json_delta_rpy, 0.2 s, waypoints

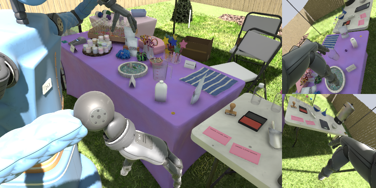R 551 -431 252, 0 0 -100, 100 0 0, 96, tips 17 -13 122, 29 106 123, 6 107 125, -18 107 121. L 440 404 331, 0 0 -100, -100 0 0, 96, tips 17 13 122, 29 -106 124, 6 -107 125, -18 -107 121. Camera 530 -752 685, 0 83 -56, 100 0 0

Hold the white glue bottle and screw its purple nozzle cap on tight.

{"right": {"position": {"x": 1.2, "y": 0.0, "z": -24.5}, "rotation": {"roll": 0.0, "pitch": 0.6, "yaw": 0.0}}, "left": {"position": {"x": 1.4, "y": -0.2, "z": -23.3}, "rotation": {"roll": 0.0, "pitch": 0.6, "yaw": 0.0}}}
